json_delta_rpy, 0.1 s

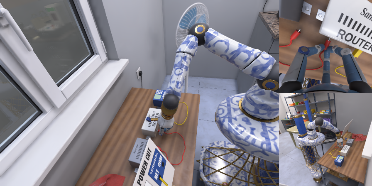R 487 121 38, 21 1 -98, -12 -99 -3, 5, tips 0 -11 145, 5 10 144, -5 8 143. Base. Camera 331 585 771, 36 -67 -65, -93 -34 -16

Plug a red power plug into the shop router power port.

{"arm": {"position": {"x": 2.5, "y": -0.2, "z": -0.1}, "grip": 0.12}}
